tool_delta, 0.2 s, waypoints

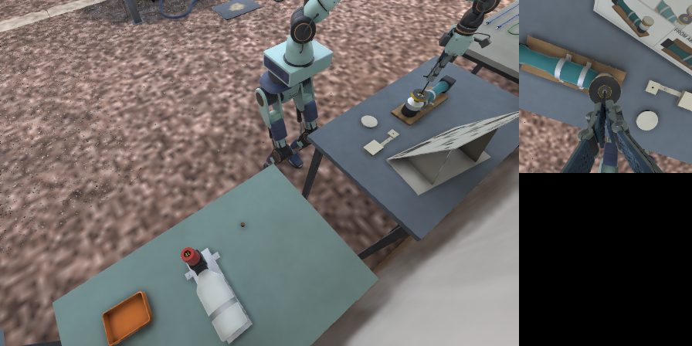R 712 647 859, -1 100 0, -32 0 -95, 4. Base. Camera 1690, -2 86 52, 100 2 0

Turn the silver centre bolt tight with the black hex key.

R501500500500500499520 B500500500
